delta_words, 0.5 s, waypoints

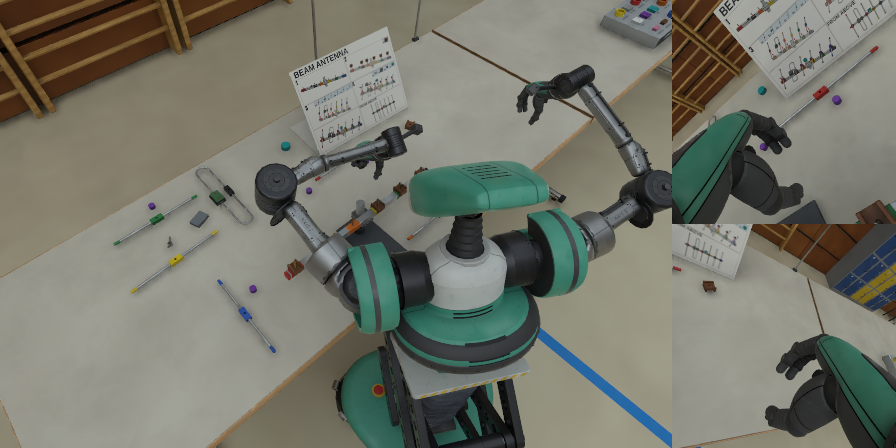R 556 916 1063, 0 100 0, -21 0 98, 41, tips 15 19 124, 23 75 125, 6 74 125, -10 40 66, -22 39 59. L 83 1003 927, 1 100 -1, 61 -2 -79, 46, tips 15 -17 124, 24 -77 125, 6 -77 125, -10 -40 66, -21 -39 59. Base. Camera 1157, -1 81 59, 100 2 0

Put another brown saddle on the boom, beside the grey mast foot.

R down 1 tipaway 0 close 1t500500500m500499500r500500500l501500499 L left 175 down 33 away 65 tipaway 1 cw 7 open 1t500500500i500500500m500500500r500500499l501499499 B500500500
